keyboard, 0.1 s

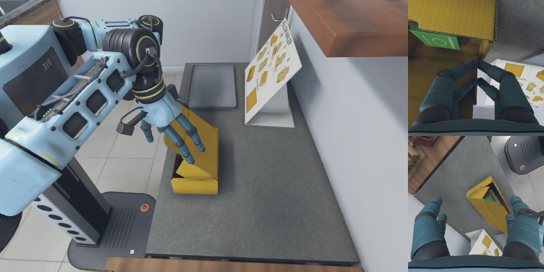R -83 381 348, 18 98 -1, -77 15 62, 112, tips 19 -66 131, 19 66 131, -19 67 131, -19 -66 131. L -65 514 560, 76 64 -4, -3 11 99, 0, tips 18 8 131, 19 -6 131, -19 -6 131, -19 8 131. Base. Camera 1494, -3 72 69, 100 4 0

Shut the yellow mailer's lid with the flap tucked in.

R> d7 f1 w14 q3
